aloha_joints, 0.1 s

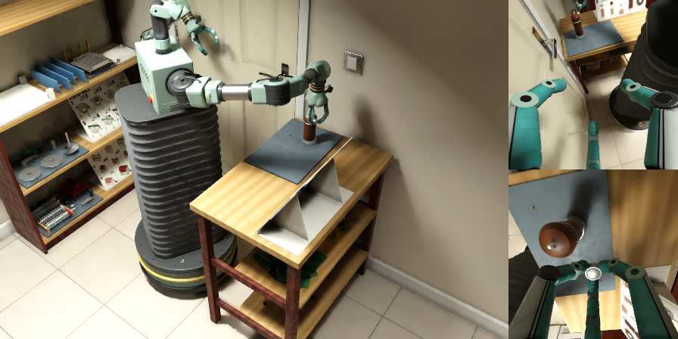R joints 104 45 -109 81 -109 99 -78, 564 -330 996, 0 0 -100, -16 -99 0, 18, tips 0 -17 146, 14 9 146, -15 9 146. L joints 5 66 35 136 -92 106 -120, 301 275 1131, 26 -72 -64, -79 -54 29, 90, tips 0 53 147, 46 -26 147, -46 -26 147. Torso joints 387. Base. Camera -384 -1853 2183, 31 71 -63, 91 -41 -2
[0.088, 1.157, 0.616, 2.368, -1.607, 1.856, -2.099, 0.63, 0.000, 0.053, 0.147, 0.046, -0.026, 0.147, -0.046, -0.026, 0.147, 1.807, 0.787, -1.910, 1.406, -1.907, 1.721, -1.362, 0.13, 0.000, -0.017, 0.146, 0.014, 0.009, 0.146, -0.015, 0.009, 0.146, 0.387, 0.000, 0.000, 0.000]

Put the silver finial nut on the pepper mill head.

[0.088, 1.157, 0.615, 2.367, -1.607, 1.856, -2.099, 0.63, 0.000, 0.053, 0.146, 0.046, -0.027, 0.147, -0.046, -0.026, 0.147, 1.836, 0.732, -1.917, 1.393, -1.884, 1.740, -1.544, 0.02, 0.000, 0.002, 0.136, -0.007, -0.005, 0.131, 0.007, -0.004, 0.131, 0.387, 0.000, 0.000, 0.000]
